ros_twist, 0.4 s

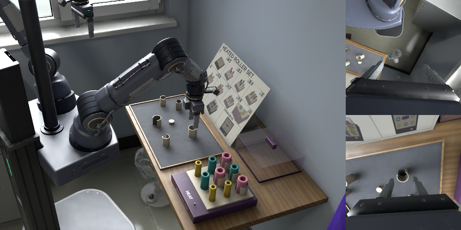R 484 -255 89, 0 0 -100, -39 -92 0, 52. L 282 257 370, 0 0 -100, 0 100 0, 110. Base. Camera -458 -1268 1161, 51 62 -60, 78 -62 2

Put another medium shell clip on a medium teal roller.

right_twist: {linear: {x: 0.000, y: 0.003, z: -0.020}, angular: {x: -0.01, y: 0.00, z: 0.03}}
right_gripper: {position: 0.052}
left_twist: {linear: {x: 0.000, y: 0.000, z: 0.000}, angular: {x: 0.00, y: 0.00, z: 0.00}}
left_gripper: {position: 0.110}
cmd_vel: {linear: {x: 0.000, y: 0.000}, angular: {z: 0.000}}
